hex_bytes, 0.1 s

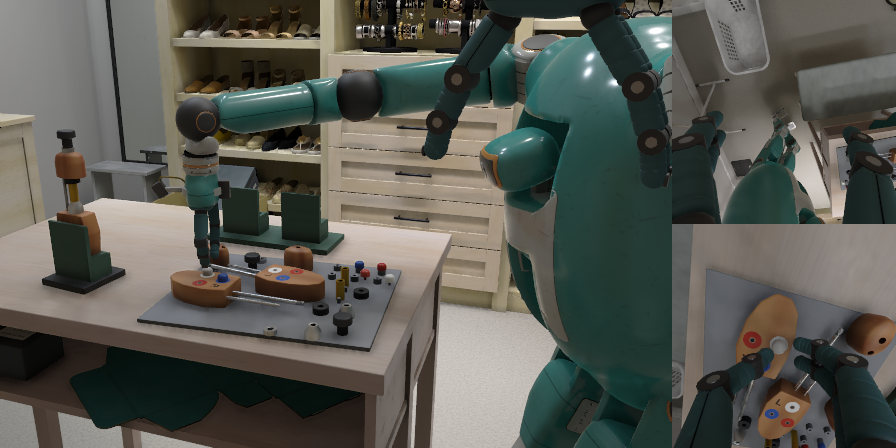R -225 387 1025, -1 100 0, -7 0 100, 21, tips 0 -20 146, 12 18 147, -12 19 147. L 139 83 426, 1 100 0, -85 1 52, 126, tips 0 75 145, 12 -74 147, -12 -74 147. Base. Camera 466, 0 31 95, 100 0 0

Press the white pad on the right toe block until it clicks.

7FE82C816800800800D39800800800800800800800800800800800800800800800000800800800800800800800800800800800800
